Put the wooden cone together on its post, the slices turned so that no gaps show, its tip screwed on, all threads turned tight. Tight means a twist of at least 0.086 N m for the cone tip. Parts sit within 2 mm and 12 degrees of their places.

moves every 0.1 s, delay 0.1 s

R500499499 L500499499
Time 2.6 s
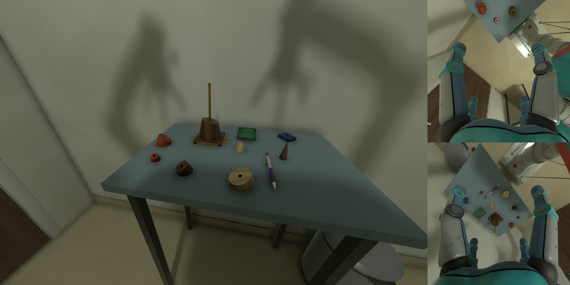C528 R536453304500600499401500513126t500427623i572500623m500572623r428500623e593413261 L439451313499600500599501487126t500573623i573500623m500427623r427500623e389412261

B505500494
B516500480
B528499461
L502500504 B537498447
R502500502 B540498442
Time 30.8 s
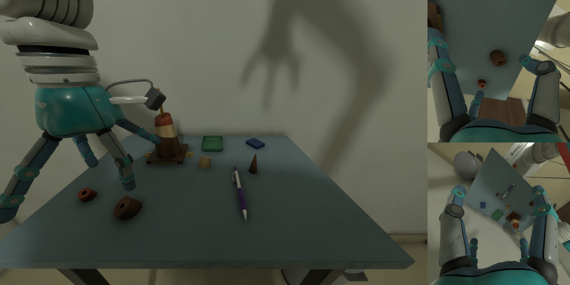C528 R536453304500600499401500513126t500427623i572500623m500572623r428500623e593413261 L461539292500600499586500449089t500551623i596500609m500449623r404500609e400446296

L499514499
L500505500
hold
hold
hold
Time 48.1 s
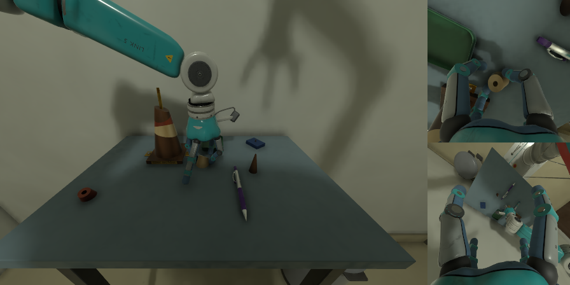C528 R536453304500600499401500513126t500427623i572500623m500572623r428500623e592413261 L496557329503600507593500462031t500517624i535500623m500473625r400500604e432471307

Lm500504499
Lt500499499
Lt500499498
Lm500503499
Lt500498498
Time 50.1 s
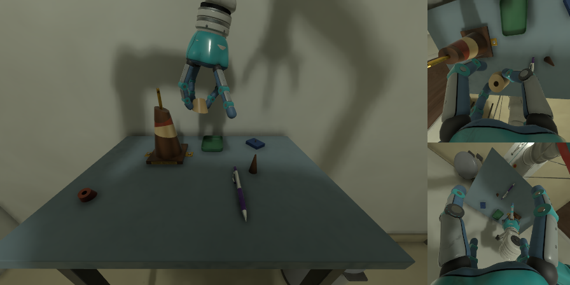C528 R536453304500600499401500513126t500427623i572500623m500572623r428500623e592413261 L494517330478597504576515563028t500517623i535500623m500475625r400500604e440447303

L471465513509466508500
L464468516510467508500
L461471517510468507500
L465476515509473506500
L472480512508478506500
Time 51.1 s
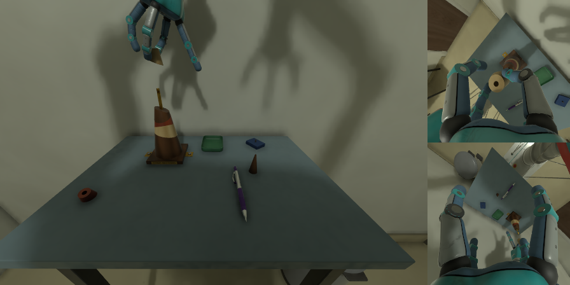C528 R536453304500600499401500513126t500427623i572500623m500572623r428500623e593413261 L469495342458591501502500600028t500517623i535500623m500475625r400500604e434433298

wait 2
L499505499499500499500
L498513499
L497518499499499499500
L498520499498499499500
L499518499
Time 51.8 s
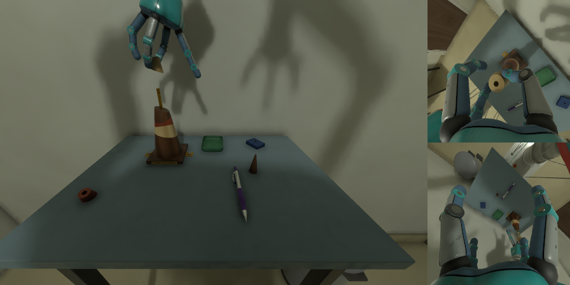C528 R536453304500600499401500513126t500427623i572500623m500572623r428500623e593413261 L468500341459591499501501600028t500517623i535500623m500475625r400500604e433435299

L500516499
L500511499
L500507498
L500505499
L500504499
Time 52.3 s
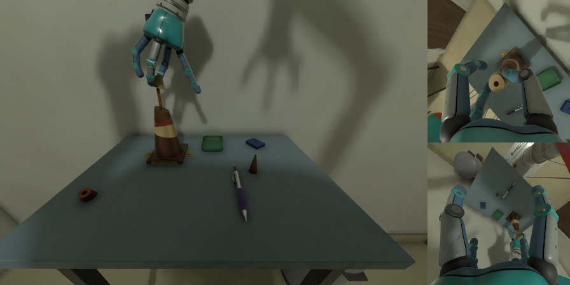C528 R536453304500600499401500513126t500427623i572500623m500572623r428500623e593413261 L468508341460591498501503600028t500517623i535500623m500475625r400500604e433439301

L500504499
L500504499
L500506499
L500509499
L500514499
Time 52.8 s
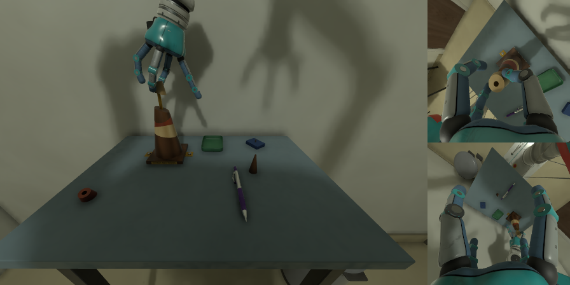C528 R536453304500600499401500513126t500427623i572500623m500572623r428500623e593413261 L468512341460591498501503600028t500517623i535500623m500475625r400500604e433441301

L500517499
L500515499
L500512499
L500508499
L500504500
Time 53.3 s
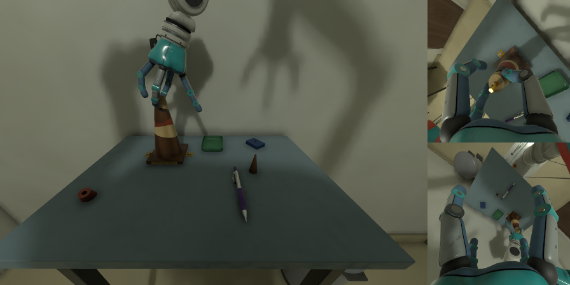C528 R536453304500600499401500513126t500427623i572500623m500572623r428500623e593413261 L468520341460591498501503600028t500517623i535500623m500475625r400500604e434445303

hold
L499500499
hold
hold
hold
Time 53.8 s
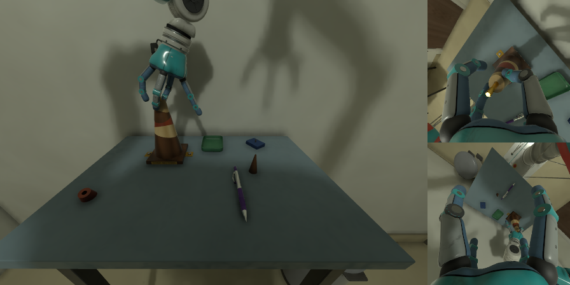C528 R536453304500600499401500513126t500427623i572500623m500572623r428500623e593413261 L468522341460591498501503600028t500516623i535500623m500475625r400500604e434446303

Lt500503501i502500501m500502500r501500501
Lt500516505i511500503m500489503r507500507
Lt500533505i524500503m500470503r517500513
Lt500548500i532500500m500458499r524500516
Lt500539496i528500497m500462495r522500513
Lt500525494r513500506
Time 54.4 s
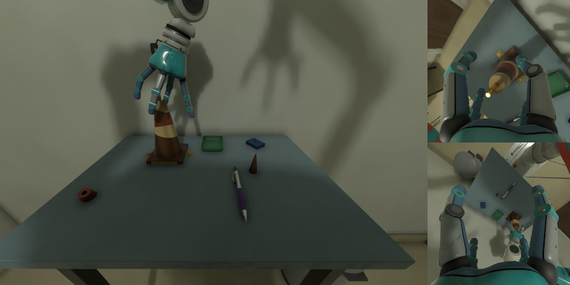C528 R536453304500600499401500513126t500427623i572500623m500572623r428500623e593413261 L468522341460591498501503600099t500556628i561500626m500444628r419500620e434446303

Lt500512496r504500501
Lt500505498r499500498
Lt500501500r497500498
L500493499t500489500i492500500m500509500r505500497
L500483499t500487500i488500500m500513500r508500497
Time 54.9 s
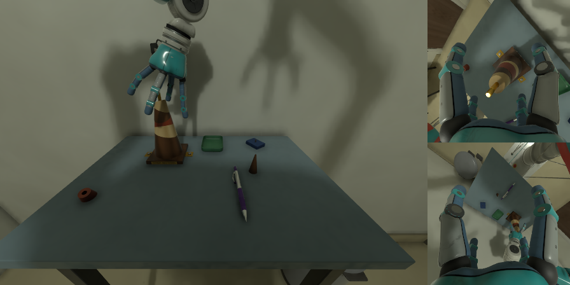C528 R536453304500600499401500513126t500427623i572500623m500572623r428500623e593413261 L468522341460591498501503600126t500573623i572500623m500428623r431500626e434446303

L499474498t500489500i489500500m500512500
L498468495500501499500t500492499i490500499m500511499r504500497
L491474488500502497500t500494500i489500500m500511500r508500499
L483488478500505495500t500494500i489500500m500512500r511500500
L476503468500507493500t500494500i488500500m500511500r512500500e457486488
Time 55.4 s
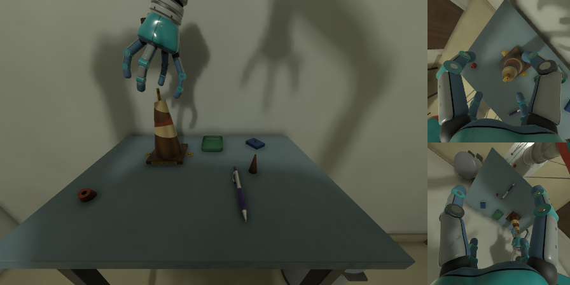C528 R536453304500600499401500513126t500427623i572500623m500572623r428500623e592413261 L465510338462593499504503600096t500556623i554500623m500447623r444500623e429439300

L472511462500508492500t500493500i496500500m500505500r510500500e453489485
L471515460500509492500t500493500i495500500m500504500r504500500
L471516461500510492500t500493500i497500500r504500500
L470517460500509492500t500501500i494500500m500507500r505500500
L470517460501509492500t500501500i498500500m500501500r502500500
